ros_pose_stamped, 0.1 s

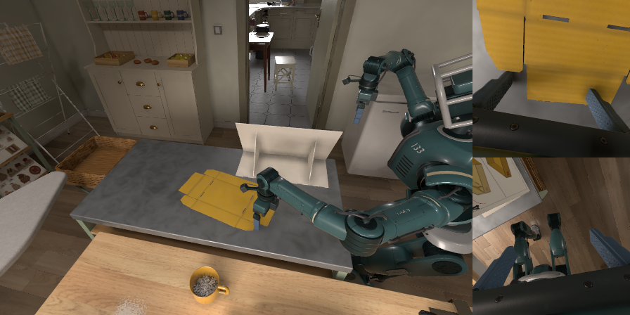R 317 -156 1088, 0 0 -100, 0 -100 0, 110. L 545 348 853, 3 -2 -100, -11 -99 2, 110. Base. Camera 374 871 1595, 37 -68 -63, -89 -45 -4
right_pose: {position: {x: 0.3166, y: -0.1559, z: 1.0879}, orientation: {x: -1.000, y: 0.000, z: -0.001, w: 0.001}}
right_gripper: {position: 0.1100}
left_pose: {position: {x: 0.5451, y: 0.3485, z: 0.8533}, orientation: {x: 0.998, y: -0.056, z: 0.013, w: 0.009}}
left_gripper: {position: 0.1100}
base: {forward: 0.0000, left: 0.0000, turn_left: 0.000}

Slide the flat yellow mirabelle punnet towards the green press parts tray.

right_pose: {position: {x: 0.3169, y: -0.1558, z: 1.0876}, orientation: {x: -1.000, y: 0.000, z: -0.001, w: 0.001}}
left_pose: {position: {x: 0.5451, y: 0.3485, z: 0.8553}, orientation: {x: 0.998, y: -0.056, z: 0.013, w: 0.009}}
left_gripper: {position: 0.0920}
